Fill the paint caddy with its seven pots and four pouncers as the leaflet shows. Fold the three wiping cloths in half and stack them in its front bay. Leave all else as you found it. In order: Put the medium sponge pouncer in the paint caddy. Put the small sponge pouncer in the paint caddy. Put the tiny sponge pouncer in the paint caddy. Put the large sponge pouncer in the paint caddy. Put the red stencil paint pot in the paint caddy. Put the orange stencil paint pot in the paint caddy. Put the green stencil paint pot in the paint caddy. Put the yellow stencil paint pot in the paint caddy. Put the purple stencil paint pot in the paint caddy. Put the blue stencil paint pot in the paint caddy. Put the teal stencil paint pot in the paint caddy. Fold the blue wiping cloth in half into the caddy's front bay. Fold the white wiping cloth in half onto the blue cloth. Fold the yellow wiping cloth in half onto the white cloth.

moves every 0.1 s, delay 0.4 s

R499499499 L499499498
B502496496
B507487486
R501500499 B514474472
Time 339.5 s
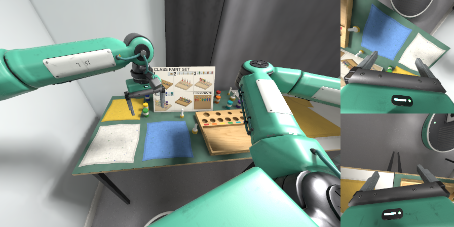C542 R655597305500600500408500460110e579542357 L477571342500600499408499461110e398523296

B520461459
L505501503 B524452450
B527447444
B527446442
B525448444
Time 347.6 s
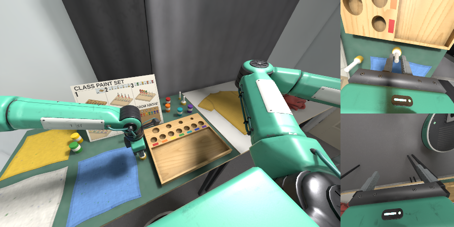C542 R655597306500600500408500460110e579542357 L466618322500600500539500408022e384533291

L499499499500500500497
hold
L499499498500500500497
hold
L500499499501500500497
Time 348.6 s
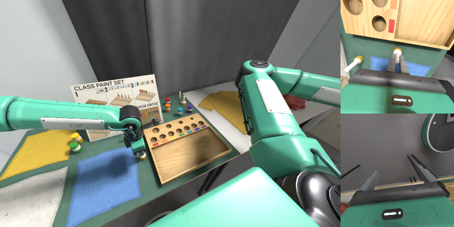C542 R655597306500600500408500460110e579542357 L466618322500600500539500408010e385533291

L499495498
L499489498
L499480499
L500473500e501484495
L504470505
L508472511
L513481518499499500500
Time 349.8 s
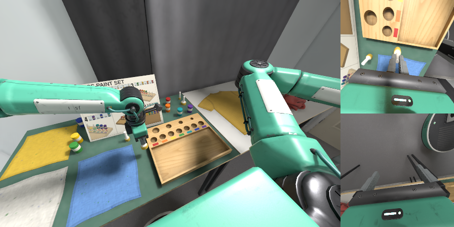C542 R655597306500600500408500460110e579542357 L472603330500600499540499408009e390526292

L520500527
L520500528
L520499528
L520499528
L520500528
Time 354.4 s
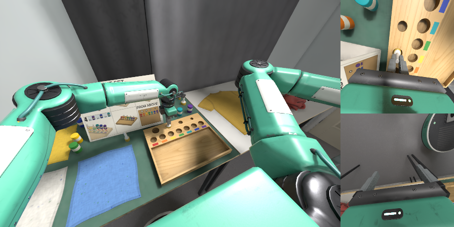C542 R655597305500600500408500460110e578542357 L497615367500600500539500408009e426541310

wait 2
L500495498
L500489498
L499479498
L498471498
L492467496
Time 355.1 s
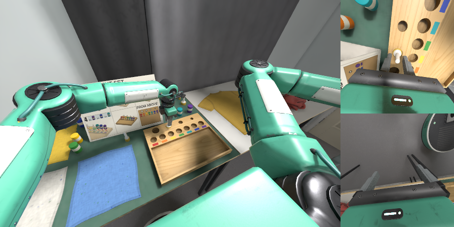C542 R655597305500600500408500460110e579542357 L497615367500600500539500408032e426541309

L484468493
L473479489
L465489486
L460496485
L460498485
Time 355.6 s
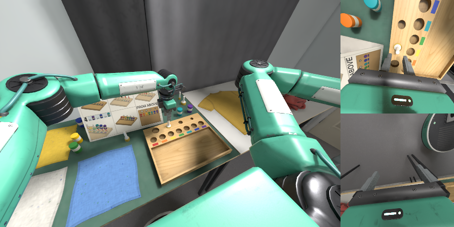C542 R655597305500600500408500460110e578542357 L494602366500600500539500408032e422533307

L460499485
L461499485
L461499485e468496483
L460499485
L460499485
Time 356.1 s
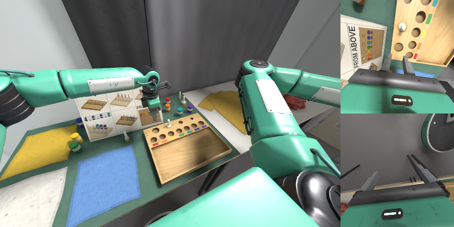C542 R655597305500600500408500460110e579542357 L474599359500600500539500408032e403530300

L461499485500500501500
L460500485
L462503485
L471512488
L481520492500500500500
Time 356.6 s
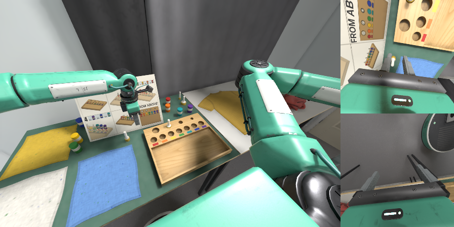C542 R655597305500600500408500460110e579542357 L454599352500600500539500408032e386529290

L491520496
L497514498
L500506499
hold
hold
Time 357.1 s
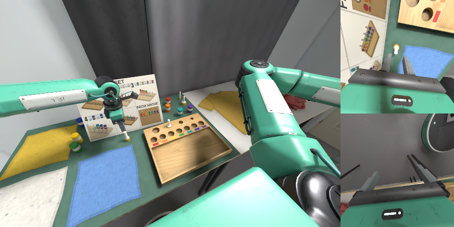C542 R655597306500600500408500460110e579542357 L441606347500600500539500408032e376532284

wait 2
L500502499e501499501
L499505499501500500497
L499510499
L499515500
L500518500
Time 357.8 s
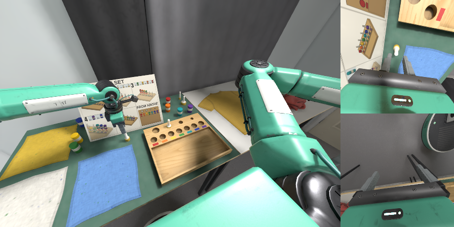C542 R655597306500600500408500460110e579542357 L441608347500600500539500408032e376533284

L499518500
L499513500
L499508499
L500503499
hold
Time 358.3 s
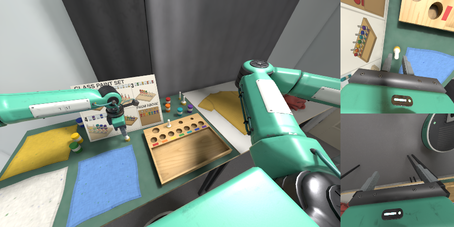C542 R655598306500600500408500460110e579542357 L441615347500600500539501408029e376537285

hold
hold
L499499499500500499497
hold
L499499498500500500497
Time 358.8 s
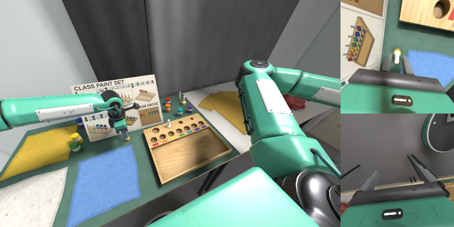C542 R655598306500600500408500460110e579542357 L441619348500600501539501408029e376539286

hold
L500499499500500500497
L500499499
L500499499500500500497
hold
L499499499500500500497
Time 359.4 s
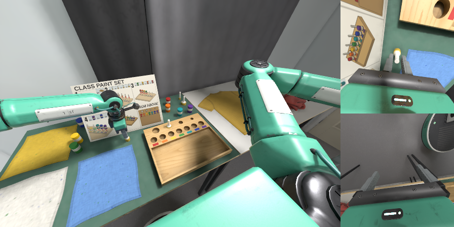C542 R655598306500600500408500460110e579542357 L441618347500600500539500408020e376539286

hold
L499499498500500500497
L500499498
hold
hold
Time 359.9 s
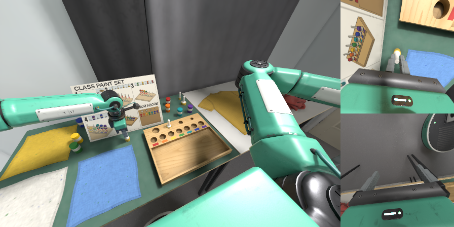C542 R655598306500600500408500460110e579542357 L441618348500600500539500408014e376539286

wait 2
L500495498
L500488498
L500478496
L502470495
L507465496e505481498
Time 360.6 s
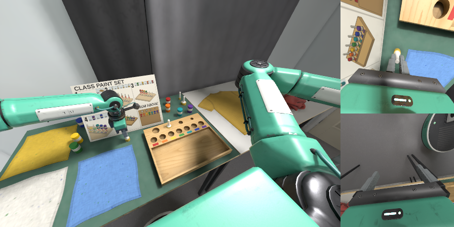C542 R655598305500600500408500460110e579542357 L441618347500600500539500408012e376538286

L515464498
L525472502
L533481506
L537490508
L539493509
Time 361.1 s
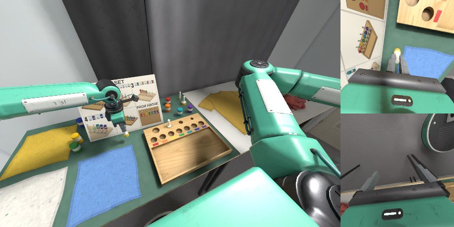C542 R655597306500600500408500460110e579542357 L444603346500600500539500408012e377530284

L540494509
L540494509
L539495509e535497518
L540494509
L539494510
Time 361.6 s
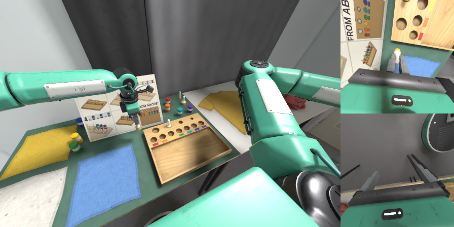C542 R655597305500600500408500460110e579542357 L464596351500600500539500408012e392527294

L539496511
L537497514
L536498516
L536499518
L535500519
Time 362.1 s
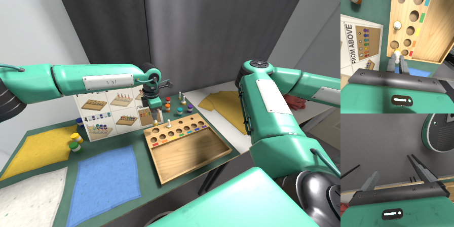C542 R655598305500600500408500460110e579542357 L484594357500600500539500408012e410527302

L534501520
L534503520
L532510518
L527519515
L516527509e525526504
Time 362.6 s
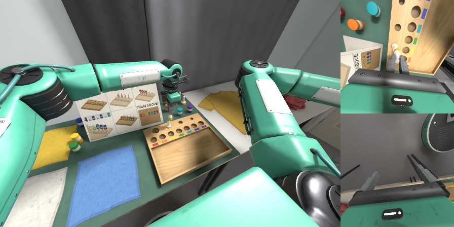C542 R655598305500600500408500460110e579542357 L503595367500600500539500408012e432531308

L507529504e510536505
L501523501e501531503
L500515499e502520502
L499505499
L500501498
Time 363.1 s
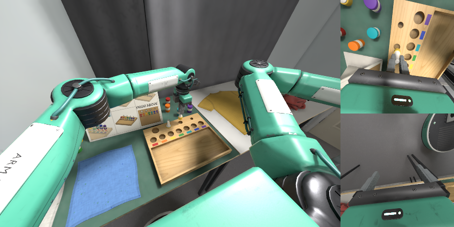C542 R655598305500600500408500460110e578542357 L515605375500600500539500408012e447543311

hold
hold
hold
L500499499e501518500
L500500500e502533501
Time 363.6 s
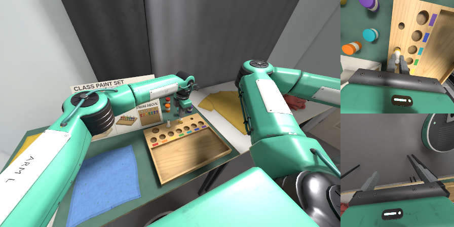C542 R655598305500600500408500460110e578542357 L515610375500600500539500408012e447548311

L499502500e503527501
L499503499e503511500
L500503498e503504499
L500503498e503504499
L499504499e503506499
L499505499
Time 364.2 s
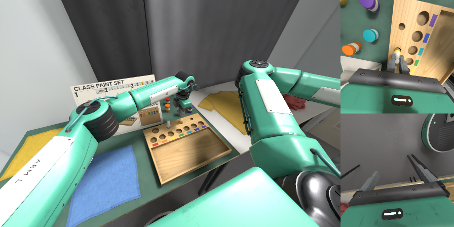C542 R655598305500600500408500460110e578542356 L515610375500600500539500408012e447557312

L499506499
L500506498
L500504498
L499502498
L499501499
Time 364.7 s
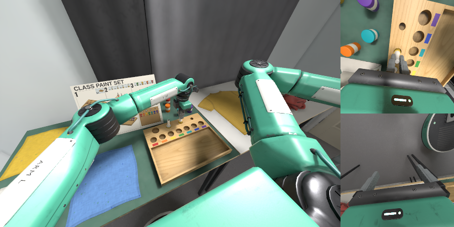C542 R655597305500600500408500460110e578542357 L515613375500600500539500408012e447559312

hold
hold
hold
hold
L499499498500500500522
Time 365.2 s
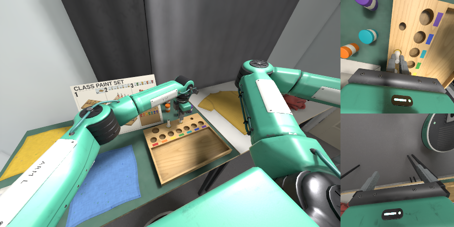C542 R655597305500600500408500460110e578542357 L515615375500600500539500408012e447560312

hold
hold
hold
hold
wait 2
L500494499
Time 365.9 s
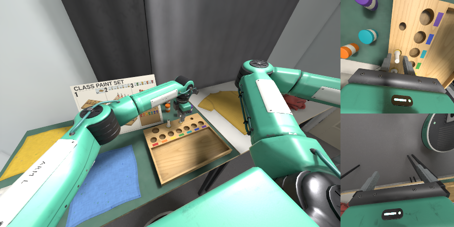C542 R655597305500600500408500460110e578542357 L515615375500600500539500408034e447560312

L500487498
Re499500500 L500477498e502482500
L498469497e500476499
L491462493
L484463488500498499503
L481474488500491499500
L484486489500485500500
L484493488500482500500
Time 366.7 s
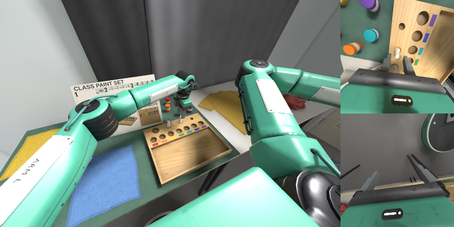C542 R655598305500600500408500460110e578542356 L515605375500600500539500408034e445551312

L482495486500481500500
L476496484500480500500
L474496482499481500504
L473496482499481499500
L473496482500481499500
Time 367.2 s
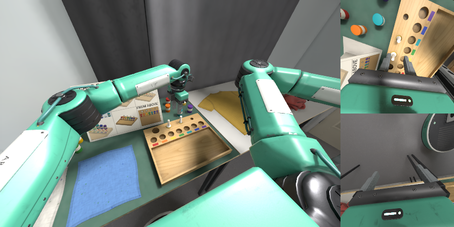C542 R655598305500600500408500460110e578542357 L506596369500600501558501418037e431547311

L473496481500481500500
L473496481499481500503
L474496481499481500500
L474496482500481500500
L474496482500481500500
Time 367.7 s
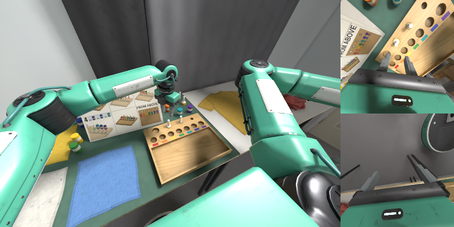C542 R655598305500600500408500460110e579542357 L493594360500600501582500443041e414546308

L473496481500480499503
L473496481499481499500
L473496482499481500500
L473496483500481500500
L472497483500481500503
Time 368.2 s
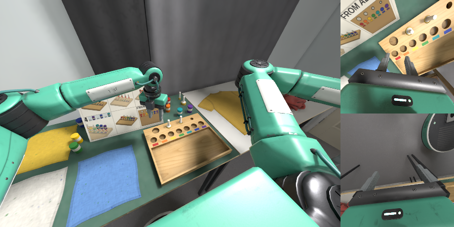C542 R655598305500600500408500460110e579542357 L479593351500600501597500475047e399545302

L471497484500481500500
L470498486499481500500
L470499488499481500500
L468499490500481500500
L468499492500481500500
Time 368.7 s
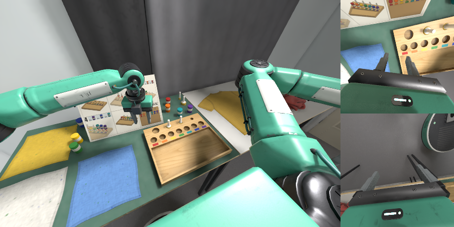C542 R655598305500600500408500460110e579542357 L465591343500600501600499510050e385544294

L466500494500481500500
L466501495500481500500
L465501495500481500503
L465500495499482500500
L465500495500481500500
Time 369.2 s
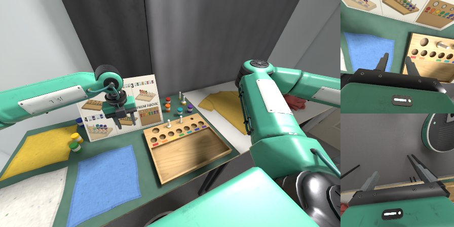C542 R655598306500600500408500460110e579542357 L449591338500600501590499543050e372544284

L465500495500481500500
L465501495500481500500
L465501496500481499500
L465500496500481500500
L465500495500481500500
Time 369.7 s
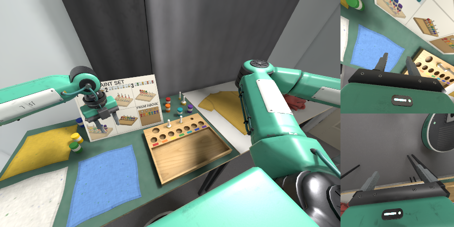C542 R655598306500600500408500460110e579542357 L431592336500600501570499572053e362545272

L466500495500481500500
L466501495500481500500e489499480
L465501495500481500503
L466500496500482500500
L466500496500481500500
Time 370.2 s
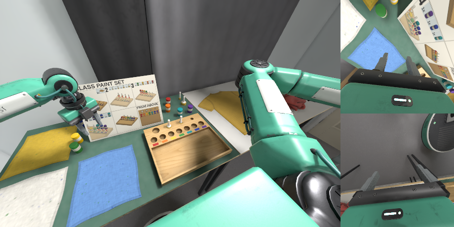C542 R655598306500600500408500460110e579542357 L413592334501600500541499591053e354546261

L472501496500481500500
L477503496500482500500
L477507497500483500500
L476512498500485500500
L480520499500489500500
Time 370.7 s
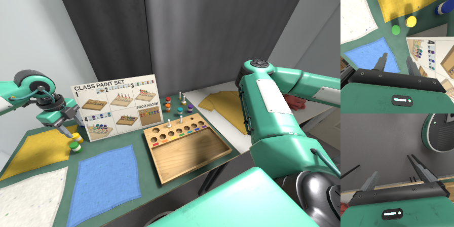C542 R655597306500600500408500460110e579542357 L396593332501600500507500600056e350546251

L485526500500493500500
L492523500500495500500
L497515499500497500500
L499506499
hold
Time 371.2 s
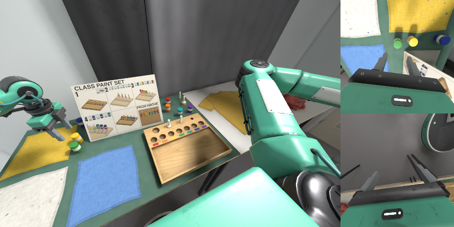C542 R655597306500600500408500460110e579542357 L385600332501600500481500598056e347551247

hold
hold
hold
R500499498
R500498495499500500500
R500497489497500500500
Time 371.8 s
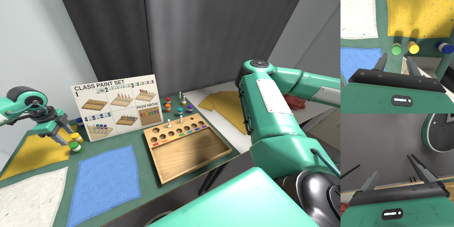C542 R655597306500600500408500460110e579542357 L383606332501600500478500597056e347552246

R501495482494500500500e503512501
R501492476492500501500e506517501
R501489470490500501500e509521500
R499486464488500502500e511521499
R498481458486501502500e515523497
R496475455484502503500e518526495 L500499499
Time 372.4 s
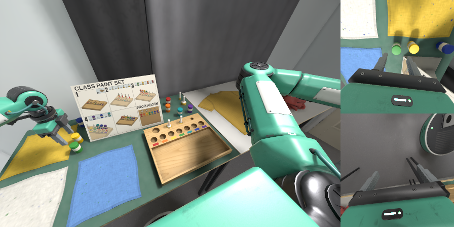C542 R656596299500600492408496461110e582546357 L383606332501600500478500597056e347552246

R493469452483503503500e521529493
R490464452482504503500e521530492
R485457453480506504500e523531489
R480450456479507504500e525531486
R474444460479509504500e529530482
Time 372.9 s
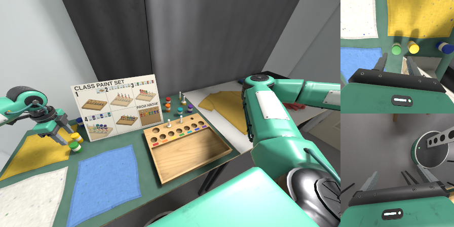C542 R654585278495594467408483465110e591558355 L383605332501600500478500597056e347552246

R468440466480511504500e531529479 Le501498501
R462434473481514503500e535525475
R455429479481518499500e540517469
R449428484483521493500e544506466
R449434489486522487500e546493462
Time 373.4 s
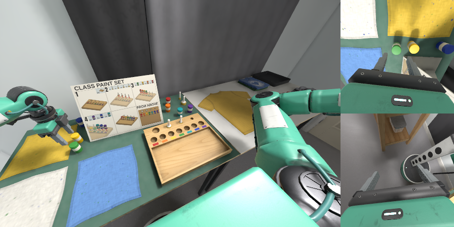C542 R643558257482576437406468488110e606573346 L383605332501600500478500597056e347552246

R449442492488522483500e544485462
R448450497489523481500e540478462
R447457503489523481500e536475461
R446463509489522480500
R447471514490521480500
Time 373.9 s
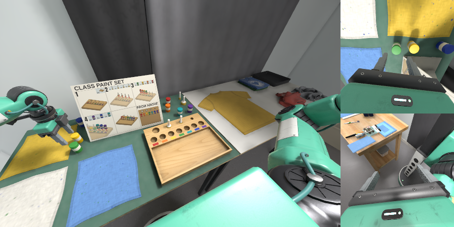C542 R618524250468561428406486530110e629573328 L383606332501600500478500597056e347551246

R448478518490521480500
R451485521490521480500
R456491523491520480500
R461496525492520480500e512462462
R466501525493519481500e509463462
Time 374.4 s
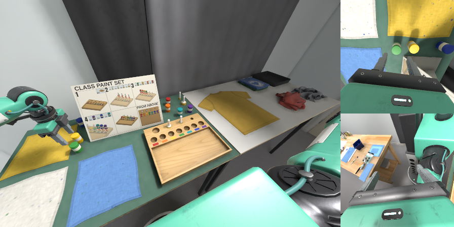C542 R590506256463561430426526562110e645558306 L383606332501600500478500597056e347551247

R472505524493517483500e505466466
R477507523493516484500e502468470
R481509521494515484500e499468473
R485511519495513485500e497469475
R489510516495511487500e496472477
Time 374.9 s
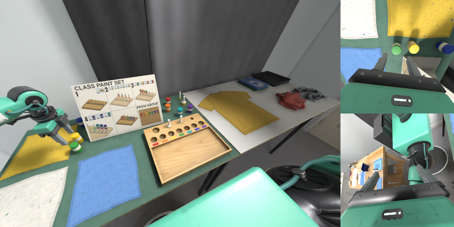C542 R571505270462564433464557574110e651539287 L383605332501600500478500597056e347551247

R492510514495511488500e495475480
R495509512496509489500e496479482
R497508510497507491500e495482487
R498506507498506493500e495485490
R498505505499505495500e496488492
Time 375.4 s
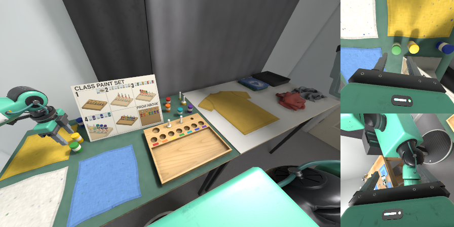C542 R564511280464566434497570571110e650524275 L383606332501600500478500597056e347551247

R499503503499503497500e497492495
R500501501500501498500
R500500499
hold
hold
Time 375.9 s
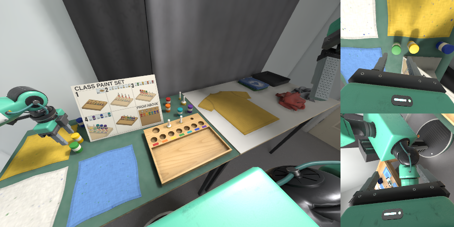C542 R562514285465567435513572568110e648517269 L383606332501600500478500597056e347551247

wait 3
R500499498
hold
hold
R501499498
R501500499500501500500
R502502504499503499500
R504504511499507498500e504509505
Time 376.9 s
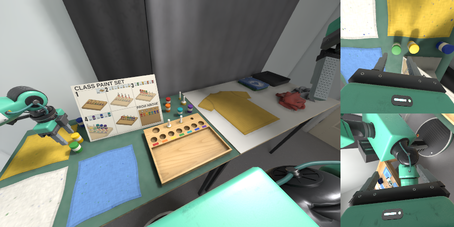C542 R562514285466568435513572568110e648517269 L383606332501600500478500597056e347551247

R507508518499511497500e506516509
R509512526498515496500e507522513
R510516533496518495500e507526516
R511520540494521493500e507531520
R510525546493524491500e505533524
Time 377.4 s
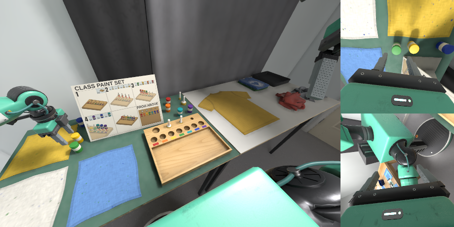C542 R564516289462568437522573565110e649521271 L383606332501600500478500597056e347551247

R507531552491526489500e503535529
R503536557489528488500e499538536
R498541561487529486500e496539540
R492545563486529483500e491536545
R485550564485530481500e487532548
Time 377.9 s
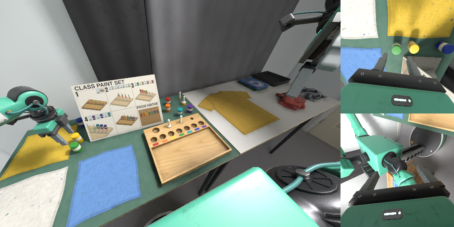C542 R569528312448567447553574541110e652537281 L383606332501600500478500597056e347551247

R478552563486530479500e481530550
R473552561487530477500
R469551558489529475500
R466549555492529474500e467517551
R465545551495529474500e469490542 Le502501501
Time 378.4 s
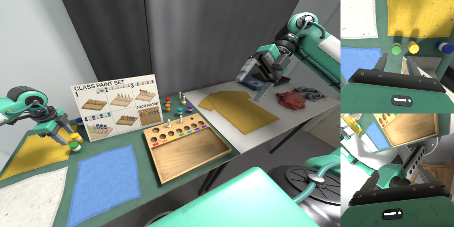C542 R564553345445572458582556486110e647554303 L383606332501600500478500597056e347551246

R466540548499528473500e468483540 L500499498
R468537546502528473500e464486541
R472530541505525476500e464488535 Le501500502
R478522536507523479500e467485529
R483515532509520482500e469485525
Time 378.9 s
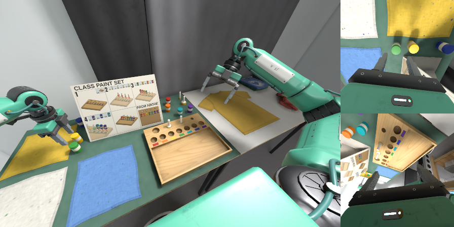C542 R547577373463588470578512439110e631559327 L383606332501600500478500597056e347551246

R486510527510517485500e473486520
R489507522509514488500e478488515
R493503517508511491500e483491511
R496501512506508494500e487492508
R498500506503504497500
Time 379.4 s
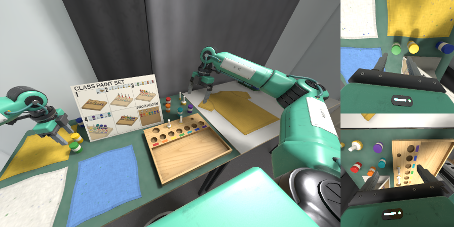C542 R536589391490599491550497414110e615552341 L383606332501600500478500597056e347551246

hold
hold
hold
hold
hold
